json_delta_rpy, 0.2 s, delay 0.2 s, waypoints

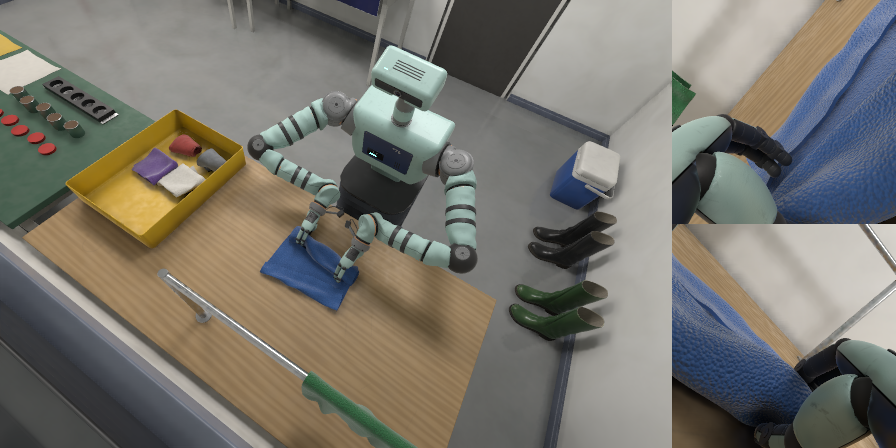R 484 -101 822, 46 -1 -89, 89 -1 46, 14, tips 12 26 104, 18 53 105, 3 53 105. L 509 79 826, 21 0 -98, -98 1 -21, 55, tips 13 -4 105, 18 -72 105, 4 -72 105. Base. Camera 928 199 1832, -49 -20 -85, -53 84 10

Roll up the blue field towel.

{"right": {"position": {"x": -0.4, "y": -0.4, "z": -0.6}, "rotation": {"roll": 0.2, "pitch": 0.1, "yaw": 0.0}, "grip": 0.13, "thumb": {"thumb_x": 0.7, "thumb_y": 1.6, "thumb_z": -0.8}, "index": {"index_x": -0.1, "index_y": -1.1, "index_z": -0.3}, "middle": {"middle_x": 0.0, "middle_y": -1.1, "middle_z": -0.7}}, "left": {"position": {"x": -0.5, "y": -0.2, "z": -7.2}, "rotation": {"roll": -0.1, "pitch": 6.2, "yaw": 0.0}, "grip": 0.66, "thumb": {"thumb_x": 0.0, "thumb_y": -2.4, "thumb_z": 0.0}, "index": {"index_x": 0.0, "index_y": 0.3, "index_z": 0.0}, "middle": {"middle_x": -0.2, "middle_y": 0.3, "middle_z": 0.0}}, "base": {"forward": -0.2, "left": 0.0, "turn_left": 0.0}}
